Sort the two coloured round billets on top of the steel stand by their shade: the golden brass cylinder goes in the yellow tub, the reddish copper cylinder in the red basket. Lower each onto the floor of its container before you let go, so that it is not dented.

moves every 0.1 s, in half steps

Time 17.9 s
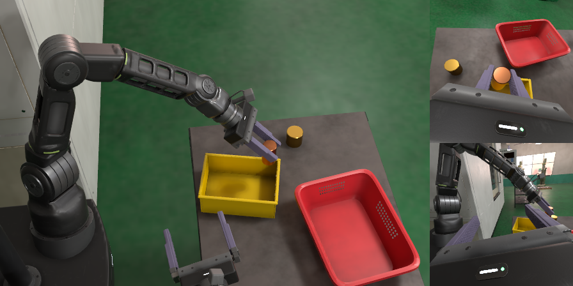C552 R482773410474507596595485527110e438759287 L532803480570569483477500403036e414711471

L581496435501506499500
L581496435500506497500
L582496437500506497500
L582498437501506499500
L582498437501504499500
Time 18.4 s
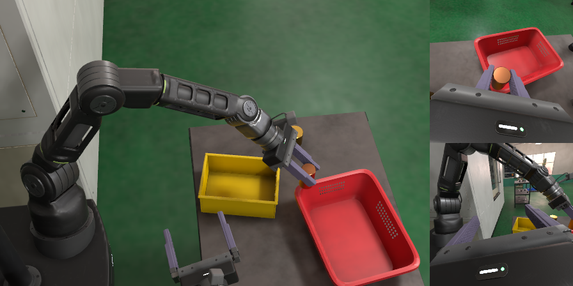C552 R482773410474507596595485527110e438759287 L557805460568570479471500404036e434718458

L582496437500504497500
L583496440500506497500
L581496441500506497500
L581494441500506497500
L573494447501504496500
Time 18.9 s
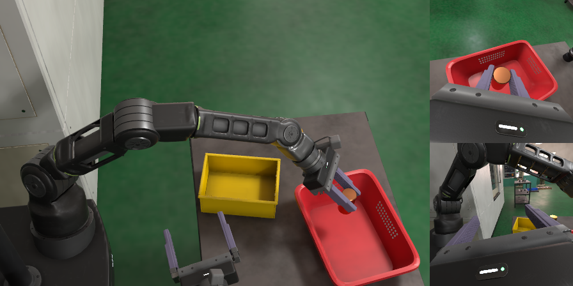C552 R482773410474507596595485527110e438759287 L580806442567570475465499406036e452733447

L560494457503504497500
L537490474
hold
L499488504500500497500
hold
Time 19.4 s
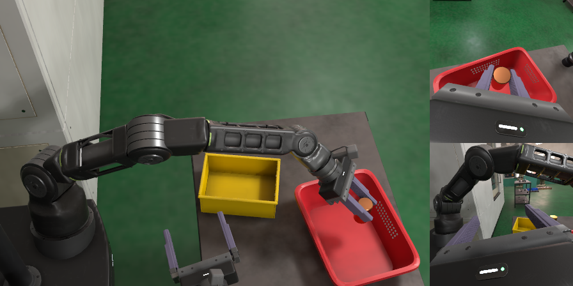C552 R482773410474507596595485527110e438759287 L587806437567569474464500407036e458742443

hold
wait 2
L496492504
hold
hold
L496496502
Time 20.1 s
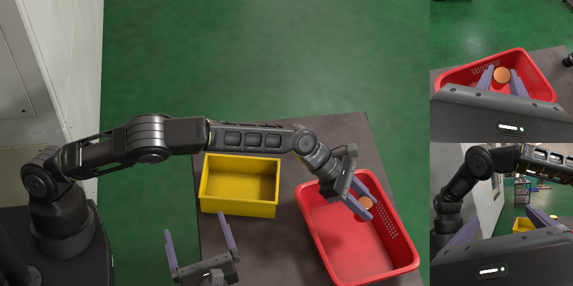C552 R482773410474507596595485527110e438759287 L587806437567569474464500407036e458742444

hold
L497502500
L497524497
L498552496499500499500
L498576496
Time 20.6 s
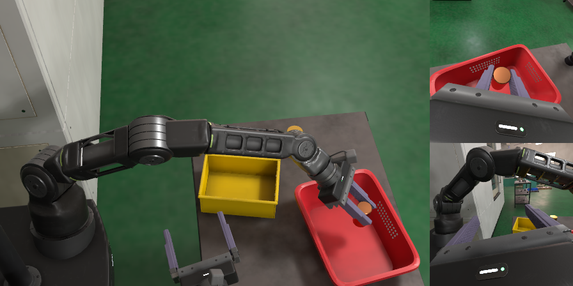C552 R482773410474507596595485527110e438759287 L587812436568569474464500407036e459744444

L497586500e520536504
L496570502
L495546503
L494522500
L494512500
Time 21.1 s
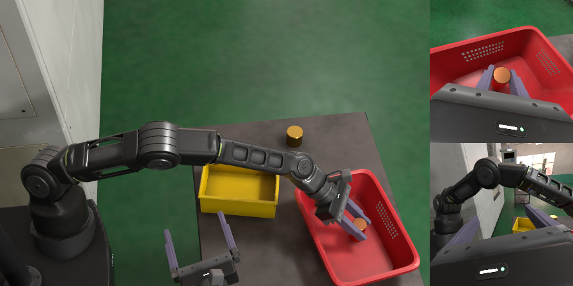C552 R482773410474507596595485527110e438759287 L587830436568569474464500407036e463750445

hold
hold
L497504500500500500516
hold
hold
hold
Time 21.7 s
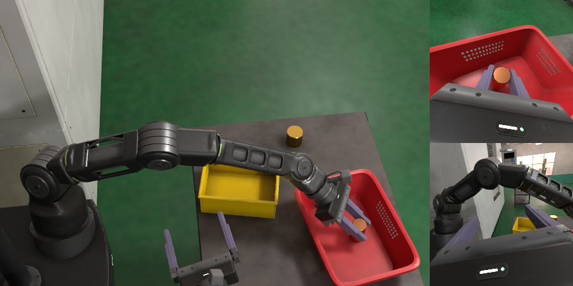C552 R482773410474507596595485527110e438759287 L587830436568569474464500407039e463750445

hold
hold
hold
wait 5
L496500502
hold
